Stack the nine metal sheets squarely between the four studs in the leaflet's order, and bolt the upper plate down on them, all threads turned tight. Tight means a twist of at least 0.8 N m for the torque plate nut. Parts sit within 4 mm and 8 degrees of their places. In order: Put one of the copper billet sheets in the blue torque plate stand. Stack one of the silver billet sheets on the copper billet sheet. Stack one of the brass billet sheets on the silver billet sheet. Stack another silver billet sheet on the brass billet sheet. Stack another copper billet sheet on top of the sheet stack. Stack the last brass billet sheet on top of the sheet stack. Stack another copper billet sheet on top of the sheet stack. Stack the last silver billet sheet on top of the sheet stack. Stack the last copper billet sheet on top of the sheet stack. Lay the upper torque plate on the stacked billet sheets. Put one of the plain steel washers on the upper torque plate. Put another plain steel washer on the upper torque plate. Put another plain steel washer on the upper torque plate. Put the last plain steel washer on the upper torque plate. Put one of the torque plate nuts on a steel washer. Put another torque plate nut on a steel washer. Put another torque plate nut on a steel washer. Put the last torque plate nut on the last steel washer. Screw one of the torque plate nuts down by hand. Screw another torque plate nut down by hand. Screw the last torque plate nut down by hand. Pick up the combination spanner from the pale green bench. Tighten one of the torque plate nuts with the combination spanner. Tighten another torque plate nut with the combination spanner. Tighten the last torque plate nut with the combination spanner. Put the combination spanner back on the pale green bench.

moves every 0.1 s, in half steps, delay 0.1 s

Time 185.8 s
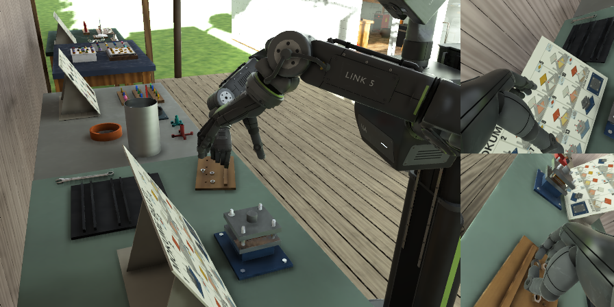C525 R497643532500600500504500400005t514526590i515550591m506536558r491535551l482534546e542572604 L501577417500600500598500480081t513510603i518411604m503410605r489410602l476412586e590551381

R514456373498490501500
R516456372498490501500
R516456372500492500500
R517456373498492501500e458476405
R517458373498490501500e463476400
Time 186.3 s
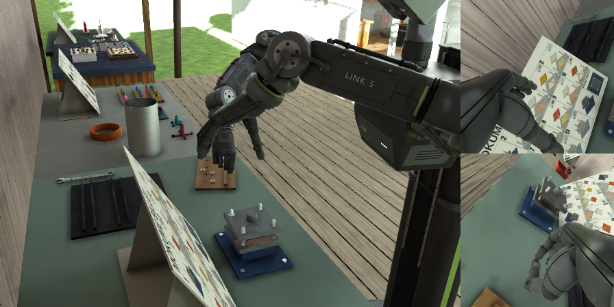C525 R499634506500600500511500401005t514526590i515550591m506536558r491535551l482534546e531565588 L501577417500600500598500480081t513510603i518411604m503410605r489410602l476412586e590551381

R516458372498490501500e469476393
R516464372498490501500
R515470370498492501500
R517478369498492501500
R516486367498490501500e488510378
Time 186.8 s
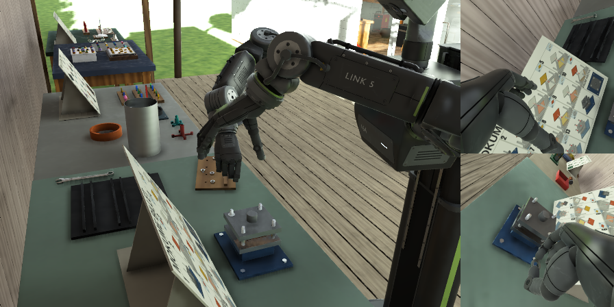C525 R502626479500600500518500402005t514526590i515550591m506536558r491535551l482534546e525561566 L501577416500600500598500480081t513510603i518411604m503410605r489410602l476412586e590552381

R516492367498490501500e496512372
R516494367498490501500
R516498372498492501500
R515498379498492501500e517546378
R513504399498494501500e519558401
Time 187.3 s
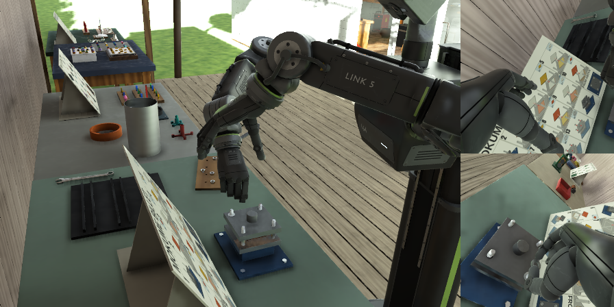C525 R505624451501600500525500403005t514526590i515550591m506536558r491535551l482534546e524564540 L501577416500600500598500480081t513510603i518411604m503410605r489410602l476412586e590551381

R510508425498494501500e519554421
R505508458e513538452
Re508522479
hold
hold
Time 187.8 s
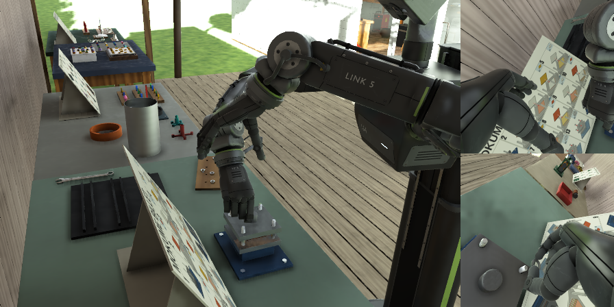C525 R507625436501600500529500404005t514526590i515550591m506536558r491535551l482534546e527572525 L501577416500600500598500480081t513510603i518411604m503410605r489410602l476412586e590551381

R502500504
hold
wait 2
R503498505
hold
hold
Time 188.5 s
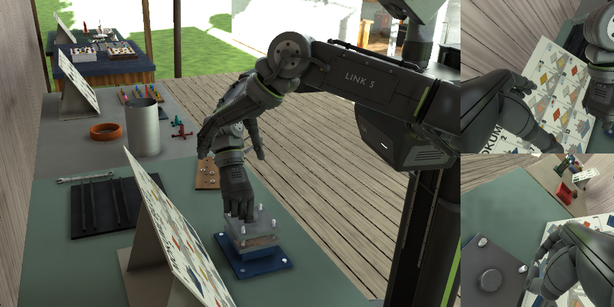C525 R507625436501600500529499404005t514526590i515550591m506536558r491535551l482534546e527572525 L501577416500600500598500480081t513510603i518411604m503410605r489410602l476412586e590551381

hold
hold
R503510503
R503520503
R505528502e500530500
R505526502
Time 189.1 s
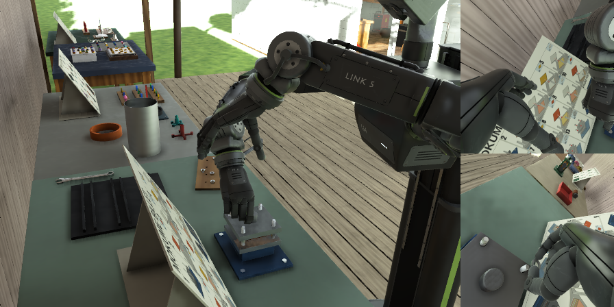C525 R507627436501600500529499404005t514526590i515550591m506536558r491535551l482534546e527573526 L501577416500600500598500480081t513510603i518411604m503410605r489410602l476412586e590551381

R505518502
R503510503
hold
hold
hold
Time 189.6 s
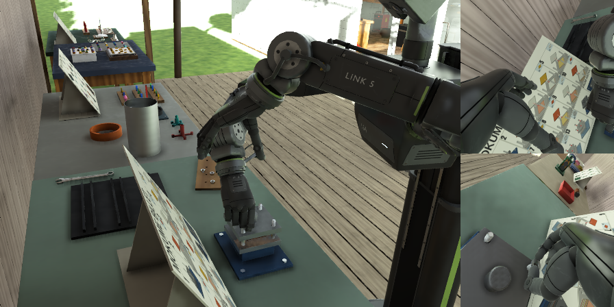C525 R507631436501600500529499404005t514526590i515550591m506536558r491535551l482534546e527577526 L501577416500600500598500480081t513510603i518411604m503410605r489410602l476412586e590551381

R501504502
R503510501e502516495
R503514501e502524495 Le496504502
R503516501e503524497
R501510502e503516497
Re502512495
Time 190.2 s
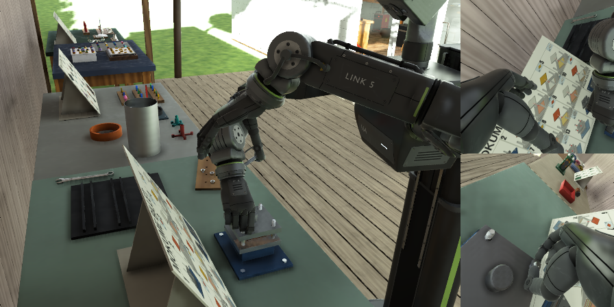C525 R507633436501600500529499404005t514526590i515550591m506536558r491535551l482534546e527579525 L501577416500600500598500480081t513510603i518411604m503410605r489410602l476412586e590552381

hold
hold
R503498503
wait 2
Rt500501500i500499500
Rt500501500i500499500
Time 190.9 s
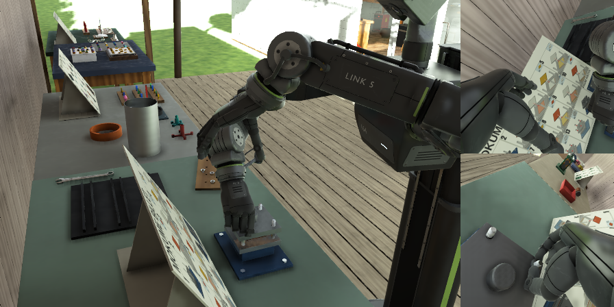C525 R507634436501600500529499404005t514526590i515550591m506536558r491535551l482534546e527580525 L501577416500600500598500480081t513510603i518411604m503410605r489410602l476412586e590552381

Rt500499500i500501500
Rt500498500i500502500
Rt500497500i500503500
Ri499505500m500500502r500500502l500500501
Rm500500503r500499503l500499502
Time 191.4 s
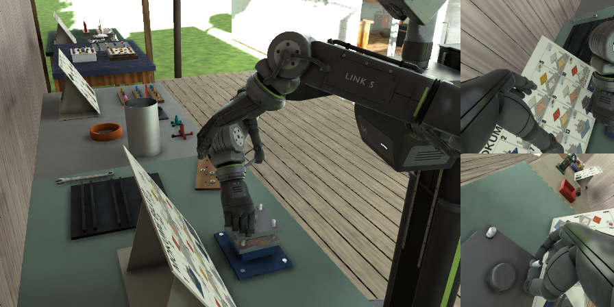C525 R507634436501600500529499404008t514524590i515552591m506536558r491535551l482534546e527580525 L501577416500600500598500480081t513510603i518411604m503410605r489410602l476412586e590552381

Rm500500504r500499504
Rl501499502
Ri500501500
Rl500500501
Rl500500501
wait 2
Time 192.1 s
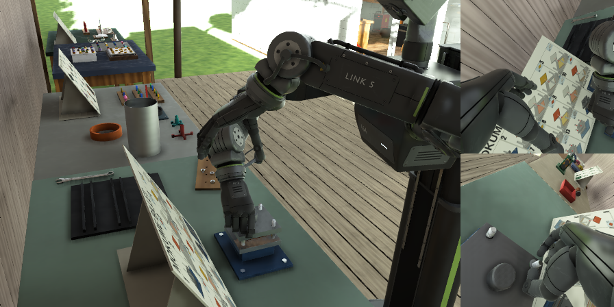C525 R507634436501600500529499404011t514523590i514557591m506536562r491534555l482533550e527580525 L501577416500600500598500480081t513510603i518411604m503410605r489410602l476412586e590552381

R503474505
R500454515501502502500t500499500e492490517 Le498498501
R498442549501504502500e481482555
R495450586500506500500e474480593
R491468619500508500500e473480624
R489484635500508500500e481486636
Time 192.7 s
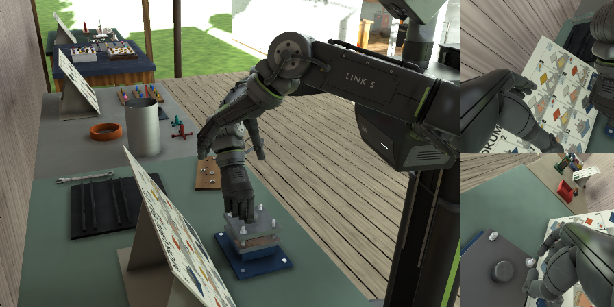C525 R507626442500600500527500404012t514522590i514557591m506536562r491534555l482533550e524577533 L501577416500600500598500480081t513510603i518411604m503410605r489410602l476412586e590551381

R488496642500508500500e490490637
R491502643499508498500e500494634
R491506643501508497500
R491510643501510497500
R489518644502510499500
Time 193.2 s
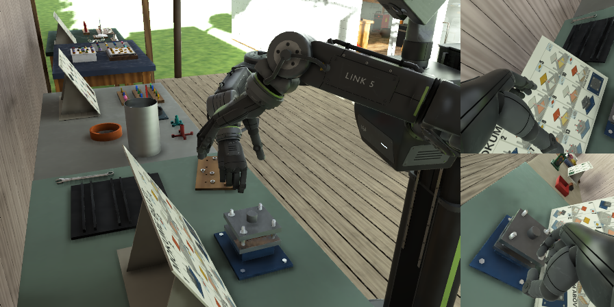C525 R504625469499600499521499402012t514522590i514557591m506536562r491534555l482533550e522575562 L501577416500600500598500480081t513510603i518411604m503410605r489410602l476412586e590551381

R489524644502510499500e534514618
R488528642502508499500e540516611
R490530641501508497500e547514606
R490532641501508497500e552516599
R490532641502508499500
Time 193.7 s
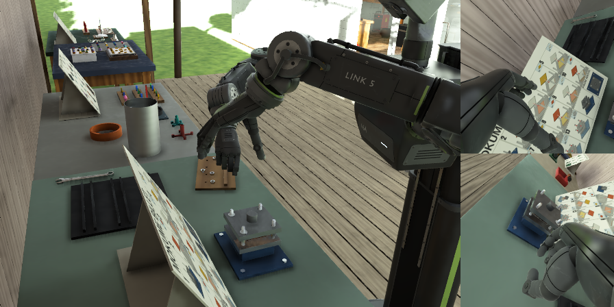C525 R501629498499600499514499401012t514522590i514557591m506536562r491534555l482533550e530577587 L501577416500600500598500480081t513510603i518411604m503410605r489410602l476412586e590551381

R489532639502508499500
R489534639502508499500
R489532639502510499500
R489532639502510499500e562512564
R490532637502510499500e558506555
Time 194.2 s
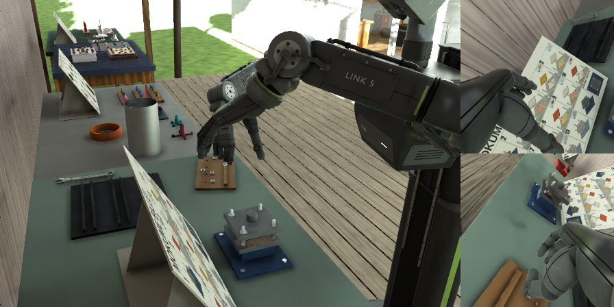C525 R498636527499600499508499400012t514522590i514557591m506536562r491534555l482533550e542581605 L501577417500600500598500480081t513510603i518411604m503410605r489410602l476412586e590551381

R492534627500508500500e551504545
R495538599
R496540568500504500500
R499530536
R500516515
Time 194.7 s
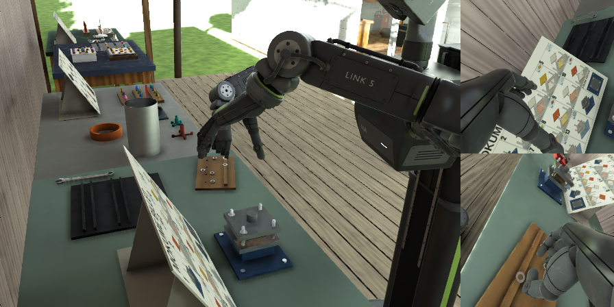C525 R496643550499600499503499400012t514522590i514557591m506536562r491534555l482533550e553583615 L501577417500600500598500480081t513510603i518411604m503410605r489410602l476412586e590552381

hold
R501500502503500501500
hold
hold
hold
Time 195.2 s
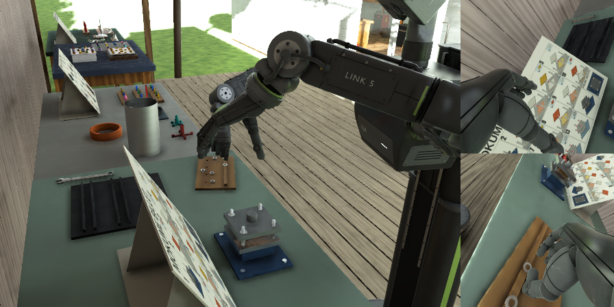C525 R496646552499600500502500400012t514522590i514557591m506536562r491534555l482533550e553583615 L501577417500600500598500480081t513510603i518411604m503410605r489410602l476412586e590552381

R501512497
R500524496
R500532496499500498500
R501530497
R502520499
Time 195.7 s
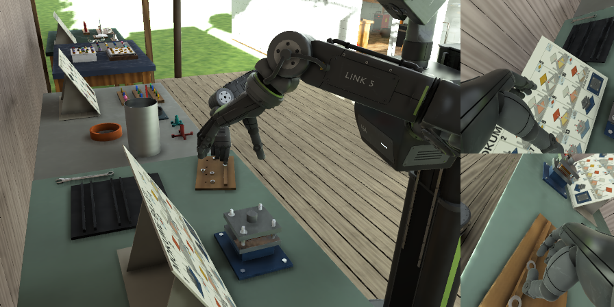C525 R496649552500600500502500400012t514522590i514557591m506536562r491534555l482533550e552585614 L501577417500600500598500480081t513510603i518411604m503410605r489410602l476412586e590552381

hold
hold
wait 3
R501498497
R503498497
hold
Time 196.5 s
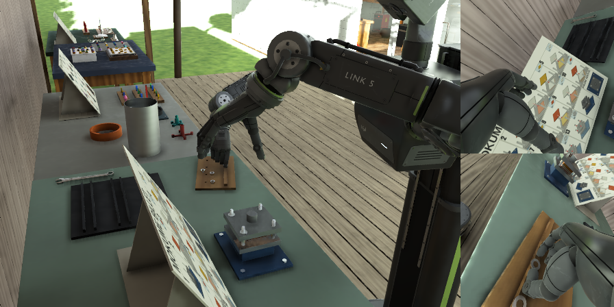C525 R496651552500600500502500400012t514522590i514557591m506536562r491534555l482533550e552586614 L501577417500600500598500480081t513510603i518411604m503410605r489410602l476412586e590552381

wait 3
R501500502
R500500504
R502502504
R501502502
hold
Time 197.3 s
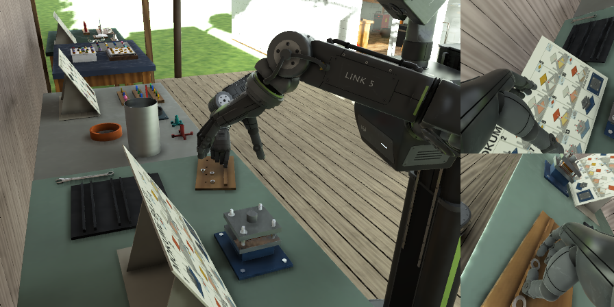C525 R496652552500600500502500400012t514522590i514557591m506536562r491534555l482533550e552586614 L501577417500600500598500480081t513510603i518411604m503410605r489410602l476412586e590552381

R502502499t500503500i500497500
Rt500505500i500495500
hold
Ri500496500
Ri500496501
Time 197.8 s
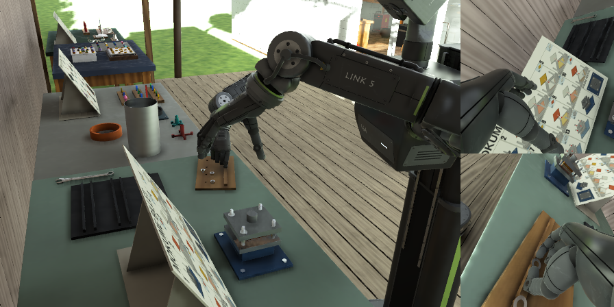C525 R496652552500600500502500400006t514526590i515552591m506536562r491534555l482533550e552586613 L501577417500600500598500480081t513510603i518411604m503410605r489410602l476412586e590552381

Rt500501500
Rt500499499i500499499
Rt501500499m500500498r500500498l500501498
Rt501503499i501497499m500500497l501500498
Rr500500497l501500498
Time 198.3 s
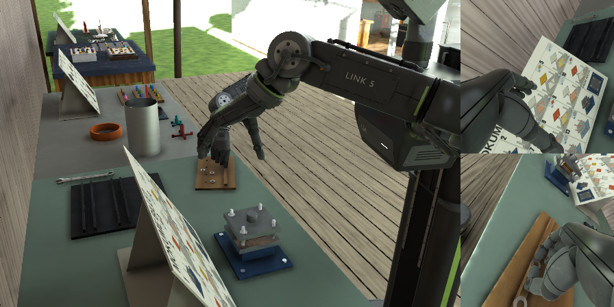C525 R496652552500600500502500400005t514526590i515550591m506536562r491534555l482533549e552586613 L501577417500600500598500480081t513510603i518411604m503410605r489410602l476412586e590552381

Ri500497500m500500498l500500498
Rm500500498r500501498
Rl500501499
hold
hold
